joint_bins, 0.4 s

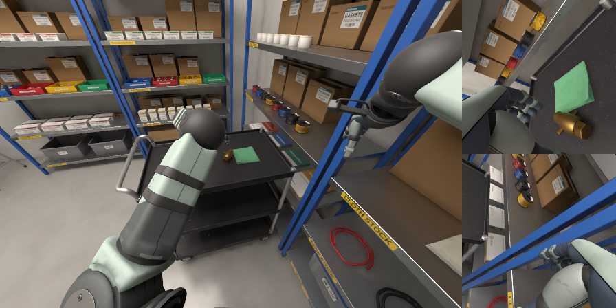R joints 148 0 52 67 63 -34 -23, 569 -42 1191, 0 0 -100, 100 0 0, 81, tips 13 -10 103, 18 89 104, 3 90 105, -11 90 102. L joints 124 -1 -56 85 -58 12 -11, 608 398 984, 22 11 -97, -95 24 -19, 63, tips 13 -2 105, 18 -77 106, 3 -77 105, -10 -78 102. Torso joints 685. Head 32 39. Camera 128 47 1429, 66 41 -63, 52 -85 0

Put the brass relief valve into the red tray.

128 128 128 128 128 128 128 255 128 128 128 128 128 128 128 128 128 128 128 128 111 144 128 100 108 136 77 201 128 128 128 128 128 128 128 128 128 128 128 128 128 128 128
